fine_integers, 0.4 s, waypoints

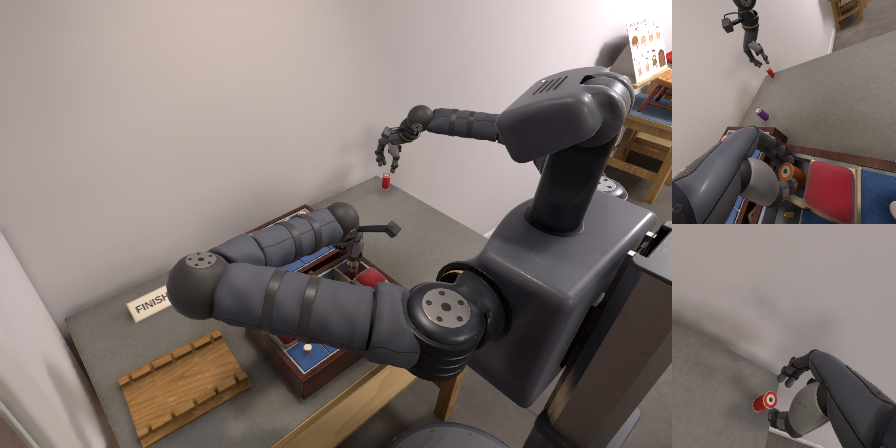R 687 -346 86, 0 0 -100, 99 -15 0, 38, tips 15 20 125, 24 73 126, 6 74 125, -10 40 66, -22 39 60. L 423 44 80, -3 0 -100, -66 75 2, 17, tips 15 -29 124, 25 -61 126, 6 -62 126, -10 -43 56, -22 -41 51. Base. Camera -129 578 776, 60 -52 -60, -65 -76 0
68747,-34580,8574,23769,20501,26,3800,1538,2048,12455,2362,7339,12579,640,7356,12507,-1019,4008,6601,-2175,3903,5954,42286,4445,7974,11022,-29066,-167,1699,1526,-2936,12446,2458,-6072,12551,563,-6198,12557,-1020,-4257,5585,-2182,-4136,5117,0,0,0

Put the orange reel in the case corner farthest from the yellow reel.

68741,-34580,8573,23769,20502,27,3788,1550,1976,12374,2358,7333,12581,643,7362,12504,-1024,4002,6591,-2183,3972,5875,42264,4541,7769,11033,-29060,-172,239,1682,-4227,12075,2271,-5273,12277,654,-5706,12407,-1057,-4203,5625,-2140,-4135,5122,-5,0,1
